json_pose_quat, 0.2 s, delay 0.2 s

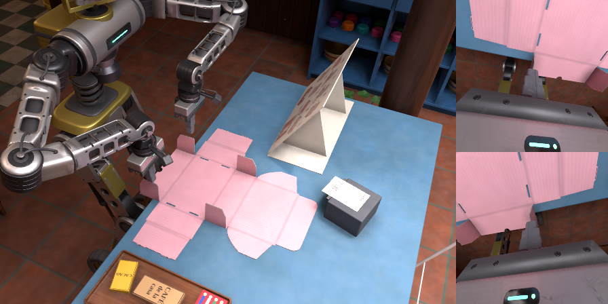R 305 -214 102, 0 6 -100, -4 -100 -6, 0. L 313 16 103, 0 -7 -100, -4 -100 7, 0. Base. Camera 826 -891 1023, -28 66 -70, 92 40 1
{"right": {"position": [0.305, -0.214, 0.102], "rotation": [0.032, -0.999, 0.022, 0.001], "gripper": 0.000}, "left": {"position": [0.313, 0.016, 0.103], "rotation": [0.036, 0.999, -0.021, 0.000], "gripper": 0.000}, "base": [0.000, 0.000, 0.000]}

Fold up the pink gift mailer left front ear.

{"right": {"position": [0.381, -0.173, 0.093], "rotation": [0.009, -1.000, 0.017, 0.000], "gripper": 0.048}, "left": {"position": [0.247, 0.011, 0.086], "rotation": [0.005, 1.000, -0.018, 0.001]}}
